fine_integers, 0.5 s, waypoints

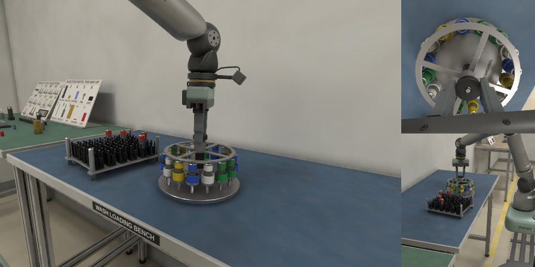R 490 -18 128, 0 0 -100, -93 -37 0, 35. Camera 63 -293 243, 82 53 -21, 55 -84 3
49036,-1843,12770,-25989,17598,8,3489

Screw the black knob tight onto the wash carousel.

49040,-1838,12777,-17511,26036,-2,13
